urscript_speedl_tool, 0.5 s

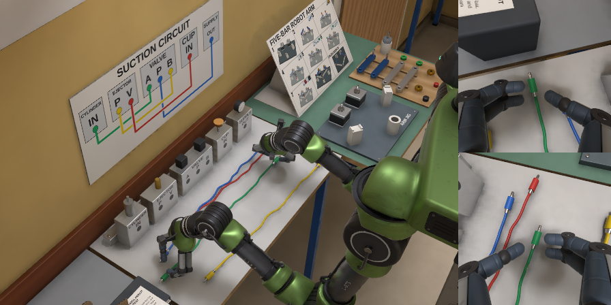R 148 1346 1369, 10 87 48, 98 1 -22, 27, tips 0 -23 129, 12 22 130, -12 22 130. L -169 1348 938, -40 87 -27, -58 -1 82, 27, tips 0 23 129, 12 -22 130, -12 -22 130. Base. Camera 1384, 0 70 72, 100 0 0

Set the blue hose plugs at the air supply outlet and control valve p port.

speedl(in_tool([-0.022, 0.001, 0.054, -0.09, -0.53, 0.21]), a=5) # right
rq_move(199) # right
set_thumb([0.000, 0.000, 0.000]) # right
set_index([0.000, 0.000, 0.000]) # right
set_middle([0.000, 0.000, 0.000]) # right
speedl(in_tool([-0.024, -0.001, 0.054, 0.08, -0.53, -0.19]), a=5) # left
rq_move(199) # left
set_thumb([0.000, 0.000, 0.000]) # left
set_index([0.000, 0.000, 0.000]) # left
set_middle([0.000, 0.000, 0.000]) # left
set_base([0.000, 0.000, 0.000])
